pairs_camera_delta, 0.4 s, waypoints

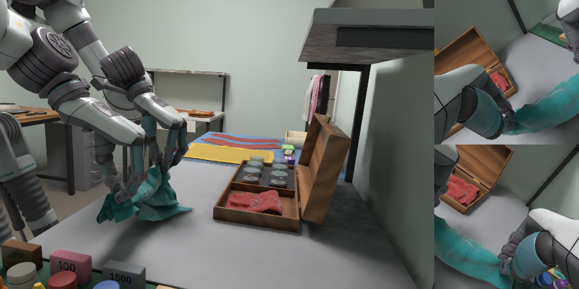R -171 81 542, -1 98 21, 98 5 -18, 0, tips 21 49 154, 31 65 156, 5 63 154. L -125 44 720, -1 98 20, -96 -7 27, 0, tips 21 -47 154, 30 -63 155, 6 -62 154. Camera 1096, 6 -97 -22

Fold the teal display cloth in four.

R: position x=-2 y=+2 z=+0 rotation rx=+0.0 ry=+0.0 rz=+0.1 thumb thumb_x=+2 thumb_y=+17 thumb_z=-6 index index_x=-1 index_y=-13 index_z=-5 middle middle_x=+0 middle_y=-4 middle_z=-1 | L: position x=-5 y=-3 z=-1 rotation rx=-0.1 ry=+0.6 rz=-0.5 thumb thumb_x=+2 thumb_y=-17 thumb_z=-6 index index_x=-1 index_y=+12 index_z=-5 middle middle_x=+0 middle_y=+3 middle_z=-1
